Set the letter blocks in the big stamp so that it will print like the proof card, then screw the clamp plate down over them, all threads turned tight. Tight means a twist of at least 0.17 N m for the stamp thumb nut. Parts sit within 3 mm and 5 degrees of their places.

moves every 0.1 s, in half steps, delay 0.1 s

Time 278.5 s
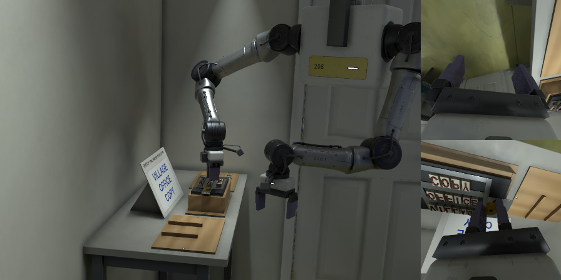C511 R507622689500600500532500405022e497529753 L554621593500600500421500562094e634576610

R504500588500418500500
R504500588500418500500
R504500588500418500500
R506500589500418500500
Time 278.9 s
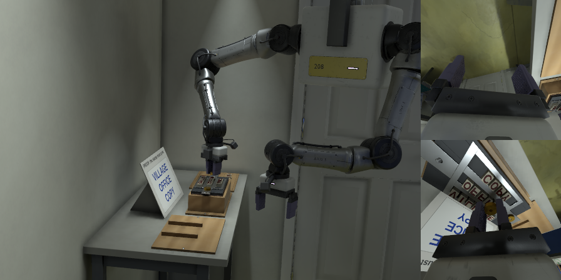C511 R508623707500600500579500439022e496517760 L554621593500600500421500562094e634576610

R505500586500420500500
R505500581500424500500
R504500572500432500500
R503500555500448500500
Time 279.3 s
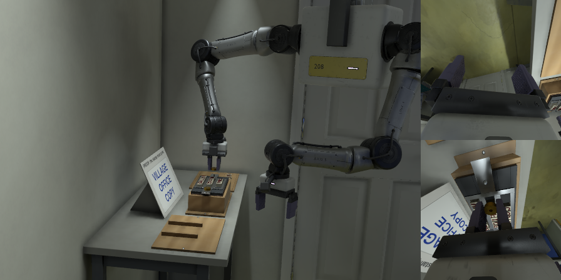C511 R509623725500600500600500491022e496507764 L554621593500600500421500562094e634576610

R501502537502466501500
R503508517502484501500
R500512504
R500512500
